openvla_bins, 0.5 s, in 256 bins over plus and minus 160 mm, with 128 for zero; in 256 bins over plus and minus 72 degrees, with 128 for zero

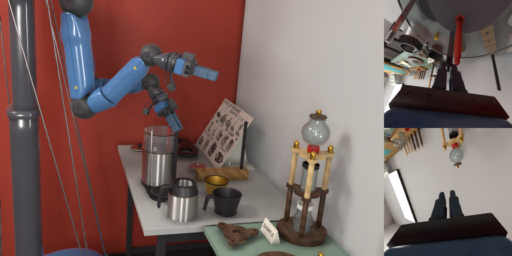R 70 -171 1466, 93 33 -17, 26 -25 93, 13. L -59 1 1843, 50 86 -9, 51 -21 83, 13. Base. Camera 781, 7 -96 -28

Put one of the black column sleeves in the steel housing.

128 128 128 128 128 128 35 127 141 132 128 128 128 0 128 128 128
